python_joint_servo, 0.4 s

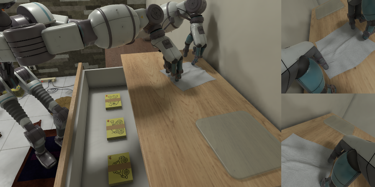R joints 137 -13 -92 54 64 -89 101, 881 316 977, 8 16 -98, 86 -51 -1, 31, tips 21 23 153, 21 94 155, 9 54 93. L joints 111 45 -33 57 71 -98 -27, 887 514 977, -19 0 -98, -84 51 17, 32, tips 21 -22 153, 21 -94 155, 9 -55 93. Torso joints 274. Camera 1126 -306 1377, -44 65 -62, 83 56 1
right.servo_j([2.393, -0.224, -1.599, 0.947, 1.111, -1.551, 1.756])
right.gripper.move(0.031)
right.move_thumb(0.021, 0.023, 0.153)
right.move_index(0.021, 0.094, 0.155)
right.move_middle(0.009, 0.054, 0.093)
left.servo_j([1.935, 0.778, -0.568, 0.989, 1.230, -1.716, -0.469])
left.gripper.move(0.032)
left.move_thumb(0.021, -0.022, 0.153)
left.move_index(0.021, -0.094, 0.155)
left.move_middle(0.009, -0.055, 0.093)
torso.move(0.274)

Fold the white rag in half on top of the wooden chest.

right.servo_j([2.410, -0.225, -1.609, 0.925, 1.134, -1.541, 1.737])
right.gripper.move(0.012)
right.move_thumb(0.022, 0.036, 0.153)
right.move_index(0.023, 0.082, 0.155)
left.servo_j([1.959, 0.761, -0.565, 0.966, 1.225, -1.709, -0.473])
left.gripper.move(0.013)
left.move_thumb(0.021, -0.036, 0.153)
left.move_index(0.023, -0.082, 0.155)
left.move_middle(0.008, -0.055, 0.092)
torso.move(0.276)
